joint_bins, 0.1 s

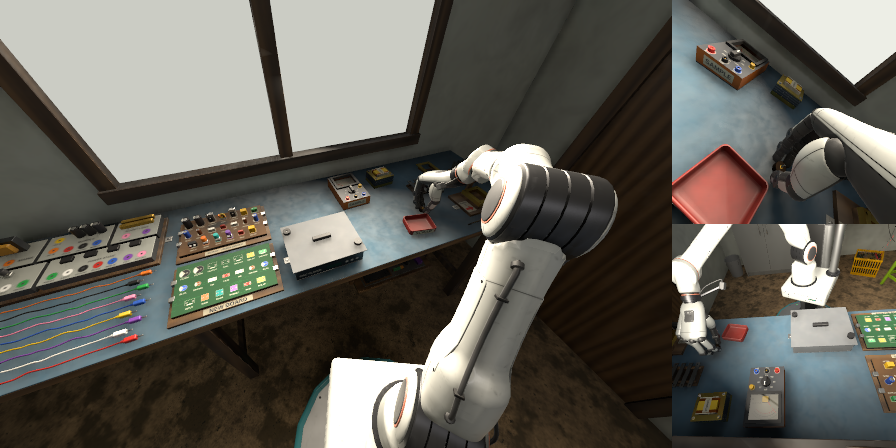R joints 21 27 89 26 51 -84, 718 -131 22, 0 0 -100, 90 43 0, 15, tips 22 45 177, 34 80 178, 8 82 178, -14 58 86, -30 57 77. Torso joints 338. Base. Head 4 45. Camera 22 162 606, 70 5 -71, 8 -100 0

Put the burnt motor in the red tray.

128 128 126 125 131 128 1 128 128 128 128 128 128 128 128 128 128 128 128 128 128 128 128 128 128 128 128 128
